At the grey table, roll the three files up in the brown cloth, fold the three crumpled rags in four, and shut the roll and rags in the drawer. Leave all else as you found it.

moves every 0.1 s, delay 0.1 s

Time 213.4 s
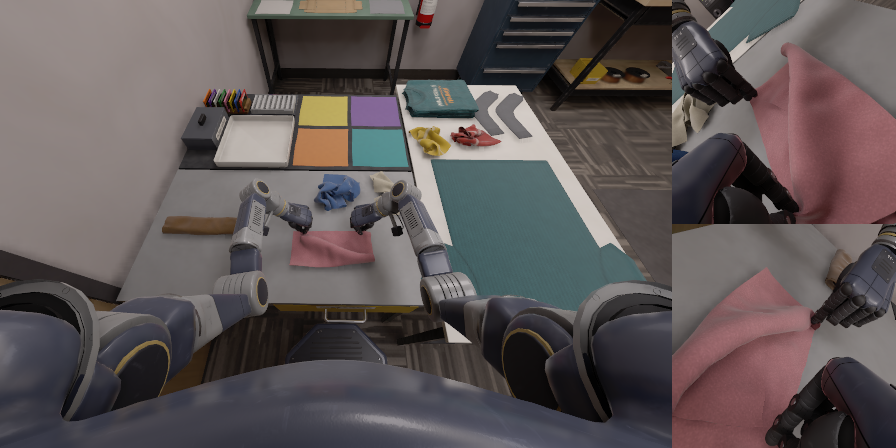C560 R520687349500600501400500501000t509547620i520543623m506544569r490541561l479540555e556625277 L468687350500600501400500501000t510457623i517450625m506455563r490457556l478458551e448625279 E500560

R500502500500500500500 L500501500500500500500
hold
Rt502496501i501506502
hold
hold
hold
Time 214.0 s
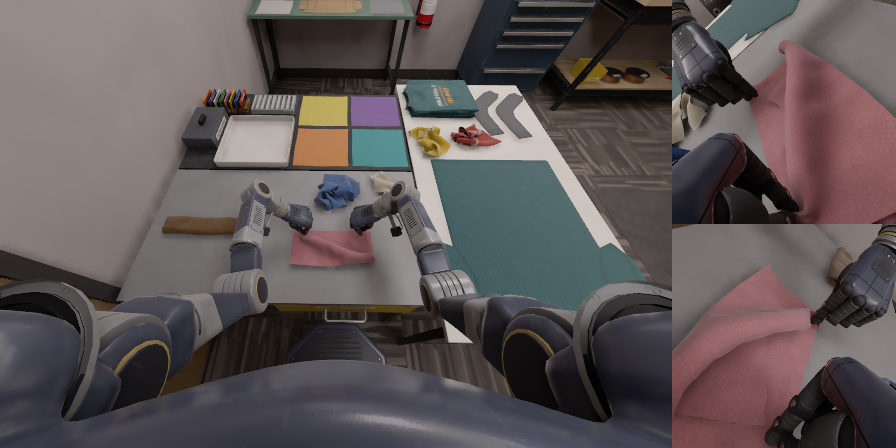C560 R520689350500600501400500501000t509546620i520543623m506544568r490541561l478540555e555625278 L468689350500600500400500501000t510457623i517450625m506455563r490457556l478458551e448625280 E500560

Ri501506502
hold
hold
Ri502507502
hold
hold
L500500499
hold
Rt501497501
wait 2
Ri501506502
Lt511467482
R500498499500500499500t502496501i501507502m500500501
R500496498500500497500t502491502i500511504m500500503r500500502l500500501
R500494497500500495500t501487502i499517504m500500505r500499505l500500502
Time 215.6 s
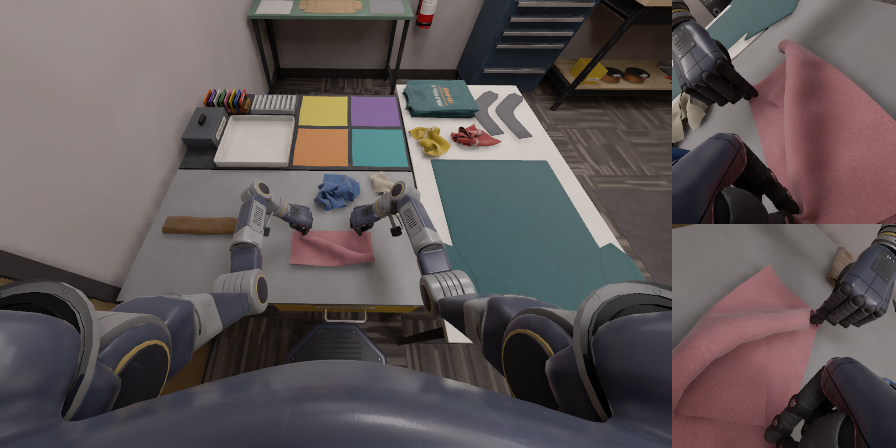C560 R520688350501600500400501501000t509544620i521545624m506544568r490541561l478540555e555625278 L468689350500600500400500501000t509456623i517451625m506455563r490457556l478458551e448625280 E500560

R500493496499500493500t502489502i498517503m500500505r500499505
R500494494499500490500i498511501l500500502 L500501499
R500497492500500489500t502498501i498507500 L500502499
R500500492500500490500i498506500 L500502499
R499502493500500492500t502501500i498506499l501499501 L500502499
